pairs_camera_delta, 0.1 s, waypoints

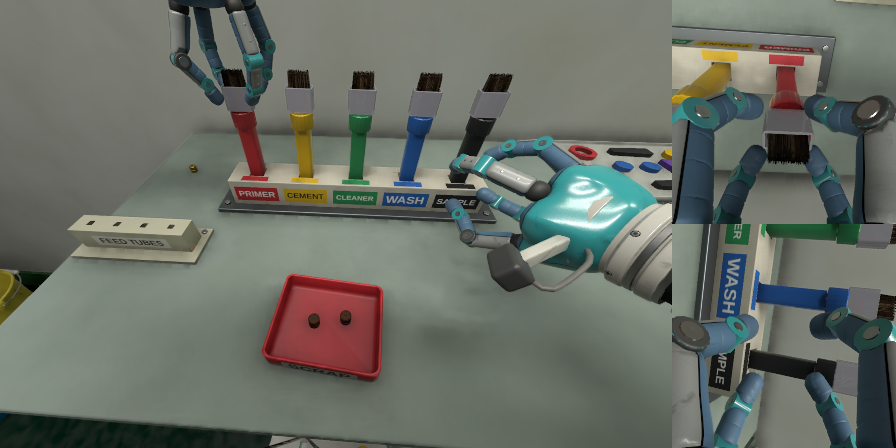R 152 -45 268, -38 -45 81, 56 -81 -19, 49, tips 0 -31 123, 31 0 123, 0 31 123, -31 0 123. L -117 -162 293, -1 69 72, -71 51 -49, 41, tips 0 27 123, 27 0 123, 0 -27 123, -27 0 123. Base. Head 12 46. Camera 269, 0 -69 -72

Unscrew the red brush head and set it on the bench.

R: position x=+0 y=+0 z=+0 grip=+1 thumb thumb_x=+0 thumb_y=+1 thumb_z=+0 index index_x=+0 index_y=+0 index_z=+0 middle middle_x=+0 middle_y=+1 middle_z=+0 ring ring_x=+0 ring_y=+0 ring_z=+0 | L: position x=-2 y=+21 z=+22 rotation rx=+0.0 ry=-1.7 rz=-1.8 grip=+1 thumb thumb_x=+0 thumb_y=+0 thumb_z=+0 index index_x=+1 index_y=+0 index_z=+0 middle middle_x=+0 middle_y=-1 middle_z=+0 ring ring_x=+0 ring_y=+0 ring_z=+0 | base forward=+0 left=+0 turn_left=-0.1 | head pan=-0.5 tilt=-0.4
